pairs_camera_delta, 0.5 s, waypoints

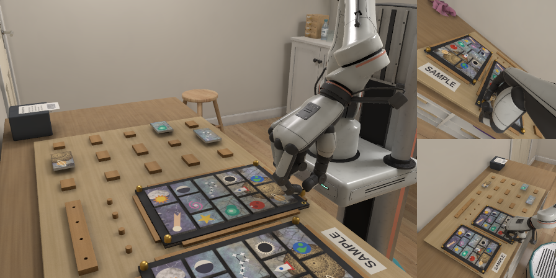R 185 107 773, 0 92 39, -91 16 -38, 0, tips 25 52 155, 27 79 157, 9 64 89, -15 61 79, -31 59 72. Base. Camera 442, 0 -92 -39

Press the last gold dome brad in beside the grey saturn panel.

position x=+3 y=+9 z=-4 rotation rx=-0.1 ry=-0.1 rz=+0.5 thumb thumb_x=+2 thumb_y=+11 thumb_z=-6 index index_x=+1 index_y=-10 index_z=-6 middle middle_x=+0 middle_y=-1 middle_z=+0 ring ring_x=+0 ring_y=+0 ring_z=+0 little little_x=+1 little_y=+0 little_z=+1 | base forward=-1 left=-1 turn_left=+0.0
